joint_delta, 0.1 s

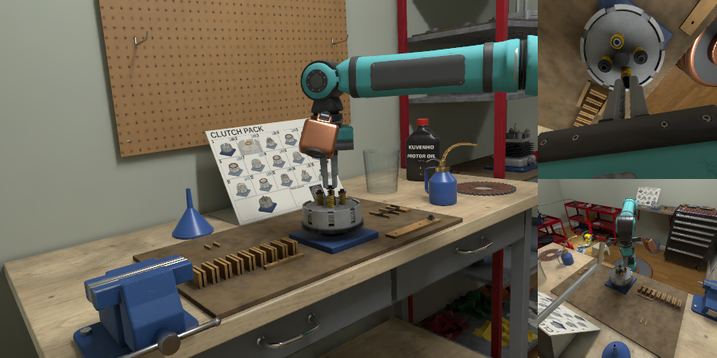R joints -20 5 84 0 91 -108, 666 223 155, 0 0 -100, -78 -62 0, 8. Camera 3 968 361, 75 -64 -19, -66 -75 -8

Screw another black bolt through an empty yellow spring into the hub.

R500500507500493500492
